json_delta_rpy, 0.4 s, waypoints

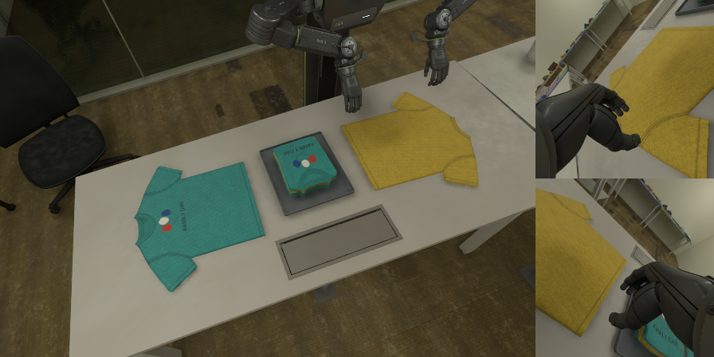R 451 -153 154, 0 -1 -100, 100 -5 0, 40, tips 12 13 104, 18 65 105, 3 66 105, -10 66 102, -23 68 92. L 437 177 146, 0 1 -100, -98 21 0, 40, tips 12 -13 104, 18 -65 105, 3 -66 105, -10 -66 102, -23 -68 92. Base. Camera 1195 -648 997, -54 10 -83, 31 94 -10

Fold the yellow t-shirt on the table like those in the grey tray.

{"right": {"position": {"x": -27.1, "y": 11.9, "z": -115.4}, "rotation": {"roll": 0.5, "pitch": 0.0, "yaw": -0.5}, "grip": 0.51, "thumb": {"thumb_x": -0.2, "thumb_y": -1.2, "thumb_z": -0.1}, "index": {"index_x": 0.0, "index_y": 0.4, "index_z": 0.0}, "middle": {"middle_x": 0.0, "middle_y": 0.2, "middle_z": 0.1}, "ring": {"ring_x": 0.0, "ring_y": -0.4, "ring_z": 0.0}, "little": {"little_x": 0.3, "little_y": -0.3, "little_z": -0.4}}, "left": {"position": {"x": -80.9, "y": -10.7, "z": -107.8}, "rotation": {"roll": -0.3, "pitch": 0.1, "yaw": -2.7}, "grip": 0.51, "thumb": {"thumb_x": -0.1, "thumb_y": 1.2, "thumb_z": -0.1}, "index": {"index_x": 0.0, "index_y": -0.4, "index_z": 0.0}, "middle": {"middle_x": 0.0, "middle_y": -0.2, "middle_z": 0.1}, "ring": {"ring_x": 0.0, "ring_y": 0.2, "ring_z": 0.0}, "little": {"little_x": 0.3, "little_y": 0.2, "little_z": -0.3}}, "base": {"forward": 0.0, "left": -0.2, "turn_left": 0.0}}
